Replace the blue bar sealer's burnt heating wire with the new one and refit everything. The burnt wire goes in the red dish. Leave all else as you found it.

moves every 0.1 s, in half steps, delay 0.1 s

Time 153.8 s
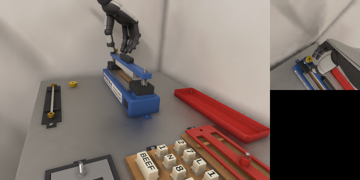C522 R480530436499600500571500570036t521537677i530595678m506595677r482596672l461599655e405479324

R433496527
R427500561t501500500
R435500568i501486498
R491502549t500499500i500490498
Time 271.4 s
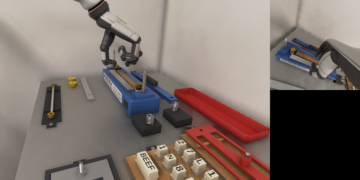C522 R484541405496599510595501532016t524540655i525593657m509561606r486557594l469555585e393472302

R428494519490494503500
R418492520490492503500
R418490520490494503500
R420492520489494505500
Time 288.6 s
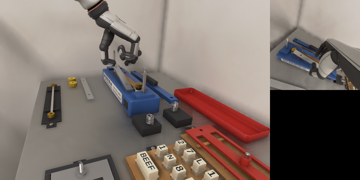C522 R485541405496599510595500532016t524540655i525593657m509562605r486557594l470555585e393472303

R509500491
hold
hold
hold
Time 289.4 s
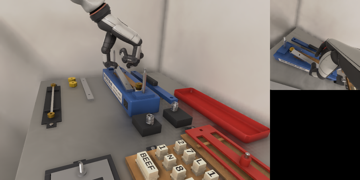C522 R487544404496599511595501531016t524540655i525593657m509562605r486557594l470555585e393472303

R496532496
R498518498
hold
hold
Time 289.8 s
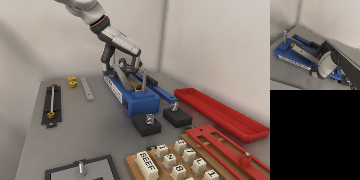C522 R486551404496599511595500532016t524540655i525593657m509562605r486557594l470555585e393472303

hold
Rt500505500i500495500
hold
Rt500505500i501494500
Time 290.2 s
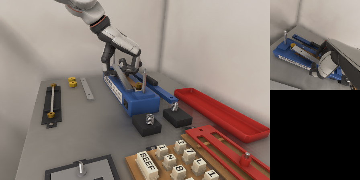C522 R486551404496599511595500532013t524542655i525591657m509562605r486557594l470555585e393472303

Rt500498500i501494500
Ri501494500
Ri500494500
Ri500494500
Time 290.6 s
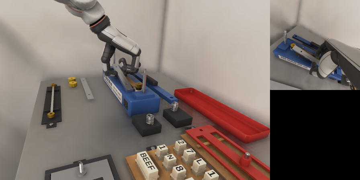C522 R486550404496599511595500532010t524542655i526584657m509562605r486557594l470555585e393472303

R498500498t500504499i500498498
Rt501509497i501495496m500500497r500501497l501501497
Rt501513495i502491494m500499495r500500496l501501496
Rt501513495i502490495r500500496
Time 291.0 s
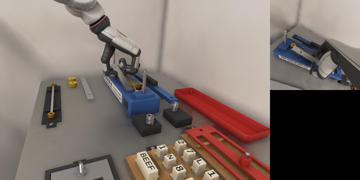C522 R486551404496599511595500532007t524543654i526581656m509562604r486557592l470556583e393472303

Rt501513496i502489495m500500495r500500496l501501496
Ri501491497m500500495r500500496
Ri501492497r500500496l501501497
Rt501513494m500500496r500501496l500501497
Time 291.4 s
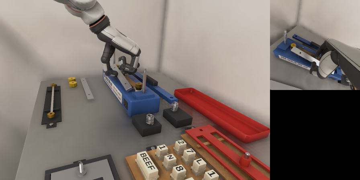C522 R486550404496599511595500532004t524544656i526578655m509561597r486557587l470557578e393472303

Rt501514493i501493497m500500496r500501496l500501497
hold
Rm500501496r499501496l500501497
hold
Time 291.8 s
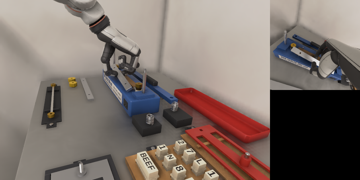C522 R486550404496599511595500532004t524544656i526578655m509561593r486558583l470558575e393472303

hold
Ri501494498m500502498r500502499l500500499
hold
hold
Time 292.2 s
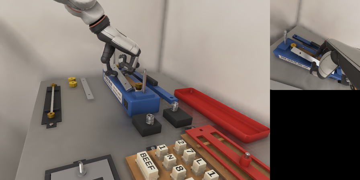C522 R486550404496599512595500532005t524544656i526578655m509563589r486559580l469559573e393472303

Rt502514493r499502499
R502494498
R500484500498498498500
R500472500494496497500
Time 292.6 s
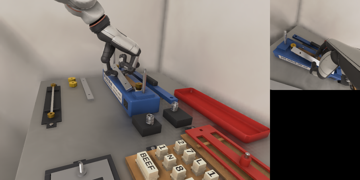C522 R486550404496599511595500532006t525544656i526578655m509564589r485561579l469559572e393472303

R498464500488492497500
R500466502486490495500
R500470502488492495500
R498480500492494497500
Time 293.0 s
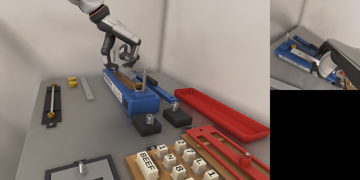C522 R486543404499600503593500537006t524544655i526579655m509564589r485561579l469559572e394472304

hold
hold
R500498498
R500496498500500500500
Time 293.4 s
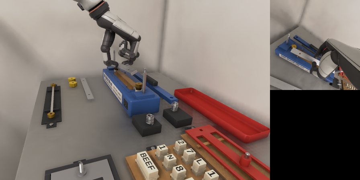C522 R486542404500600501592500539006t524544655i526579655m509564589r485561579l469559572e394472304

hold
Rt503514492i501494498
hold
hold
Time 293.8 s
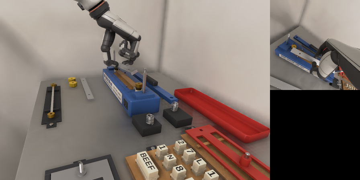C522 R486541404500600500592500539005t524545655i526579655m509564589r485561579l469559572e394472304

R480498484
R459498468500500502500
R441496448499502506500
R430498435499504510500
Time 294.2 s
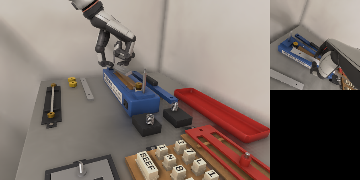C522 R480542400499600500592501539005t524545655i526579656m509564589r485561579l469559572e391471301

R427500428501504514500
R427504426500504518500
R431516429498504520500
R438534435498504518500
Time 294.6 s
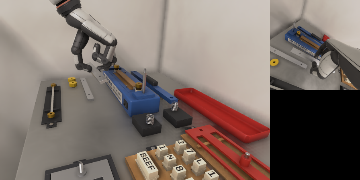C522 R464543385489599502593509536005t524545655i526579656m509564589r485561579l469559572e380471286

R456564453497504514500
R478586476
R493588493498500504500
R498574498t503514492i501494498
